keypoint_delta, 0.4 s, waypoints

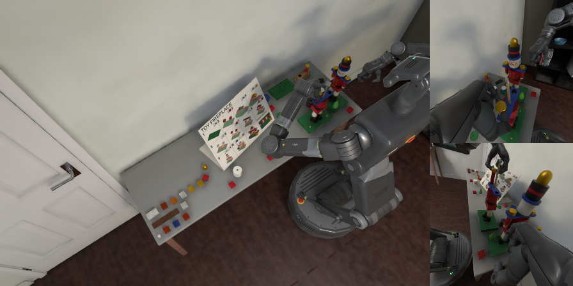R 719 1471 1086, -3 95 -32, -100 0 9, 29, tips 16 17 107, 16 77 108, 6 43 74, -10 40 66, -21 39 59. L 427 1386 960, 45 89 -13, -18 -5 -98, 12, tips 18 -28 107, 17 -64 108, 6 -45 63, -11 -43 56, -22 -42 51. Base. Camera 1684, -7 89 45, 100 8 0

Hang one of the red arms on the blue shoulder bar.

R499500500496500500505500499t500501500m500500500r500500499l500500499 L500525501502499509498499486t500493497i502508496m500500500r501501500l501501501 B501500500
